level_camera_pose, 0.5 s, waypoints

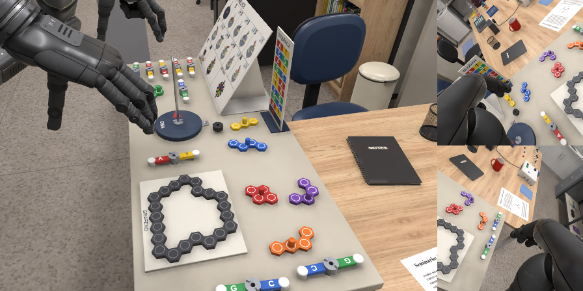R -150 263 373, 0 100 0, 99 0 13, 96, tips 15 -12 123, 21 106 124, 4 106 125, -13 107 122, -28 104 102. L -175 283 687, 0 100 0, -99 0 -13, 96, tips 15 12 123, 23 -104 125, 6 -106 125, -10 -40 69, -21 -39 62. Base. Camera 647, 0 64 77, 100 0 0
R463566343500600500599500513096t500500500i500500500m500500500r500500500l500500500 L456571422500600500401500487096t500500500i500500500m500500500r500500500l500500500 B500500500

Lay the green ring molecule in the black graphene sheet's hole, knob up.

R462566343 L454583446500600500400500495058t500477501i500524501m500523500r500500497l500499498
